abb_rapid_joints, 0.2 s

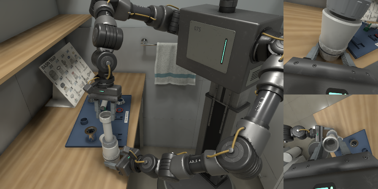R joints 109 11 -113 91 -61 11 -49, 585 -67 250, 16 13 -98, 64 -77 0, 48. L joints 55 17 -104 70 9 6 -117, 581 -65 18, 36 -86 -36, -92 -39 1, 65. Torso joints 811. Base. Camera 815 502 729, -48 -69 -54, -81 58 -2
T_ROB_R: MoveAbsJ [109.3,11.4,-113.1,90.8,-61.1,11.0,-48.9], vmax, fine, tool0;
T_ROB_R: g_MoveTo 47.7;
T_ROB_L: MoveAbsJ [55.1,16.6,-104.1,70.3,8.8,6.1,-117.3], vmax, fine, tool0;
T_ROB_L: g_MoveTo 64.9;
Set_torso [811.2];
Set_base [0.0,0.0,0.0];

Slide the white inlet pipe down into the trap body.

T_ROB_R: MoveAbsJ [108.2,11.4,-113.5,90.8,-60.5,9.7,-48.9], vmax, fine, tool0;
T_ROB_R: g_MoveTo 37.9;
T_ROB_L: MoveAbsJ [55.0,16.6,-104.1,70.1,8.8,6.3,-117.4], vmax, fine, tool0;
T_ROB_L: g_MoveTo 55.2;
